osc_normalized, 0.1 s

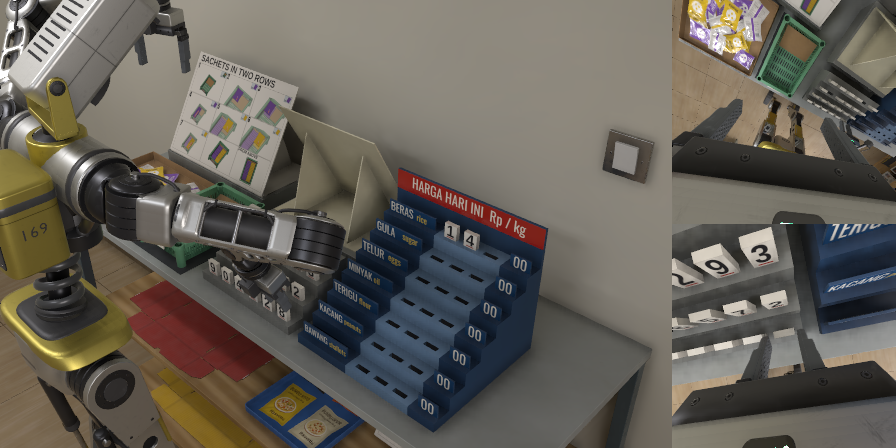R 336 -208 75, 41 1 -91, 1 -100 -1, 37. L 403 221 469, 0 0 -100, 30 -95 0, 110. Base. Camera -445 -1208 1043, 59 61 -53, 71 -70 -2

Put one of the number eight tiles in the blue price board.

[0.018, 0.000, -0.039, -0.005, 0.005, 0.000, 0.33, 0.000, 0.000, 0.000, 0.000, 0.000, 0.000, -1.00, 0.000, 0.000, 0.000]
